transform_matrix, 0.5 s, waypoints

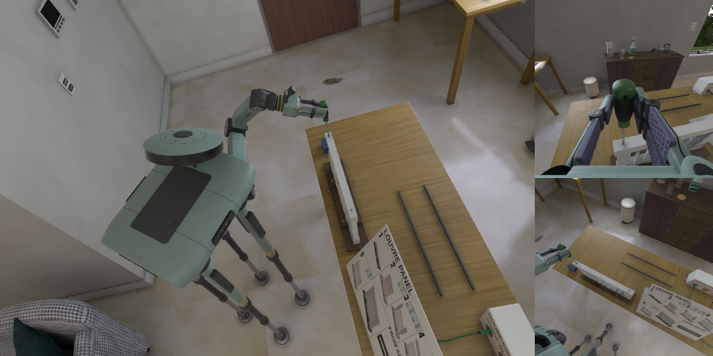R 584 -242 1217, 38 -86 -35, -91 -40 1, 32. Base. Camera -255 -758 2170, 40 47 -79, 47 -84 -26
matrix: 0.144 -0.915 0.377 0.584 -0.314 -0.404 -0.860 -0.242 0.939 0.006 -0.345 1.217; gripper: 0.032
base: 0.000 0.000 0.000

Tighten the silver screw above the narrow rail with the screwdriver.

matrix: 0.120 -0.941 0.316 0.585 -0.329 -0.337 -0.882 -0.243 0.937 0.002 -0.350 1.213; gripper: 0.000
